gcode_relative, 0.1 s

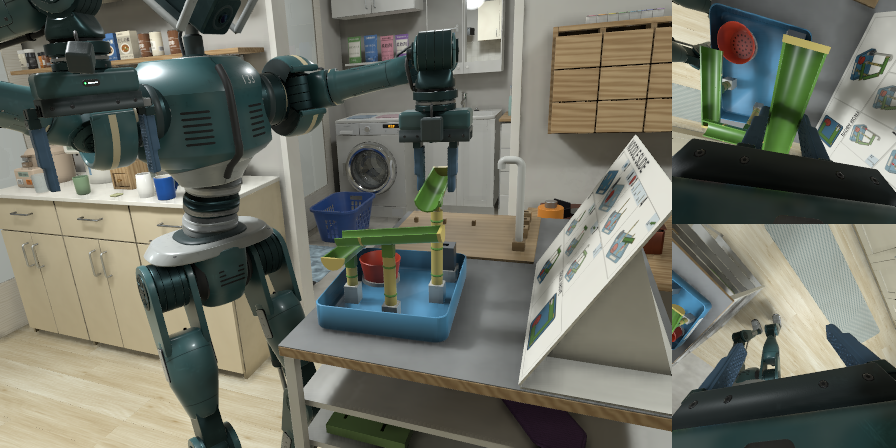R 369 -299 318, 0 0 -100, 0 -100 0, 110. L 505 172 222, 0 0 -100, 87 50 0, 39. Base. Camera 1027 -459 423, -75 59 -31, 64 77 -8

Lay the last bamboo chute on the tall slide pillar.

T2 G91 G1 X-0.5 Y-0.2 Z-2.3 A0.0 B0.0 C0.0 S0.5
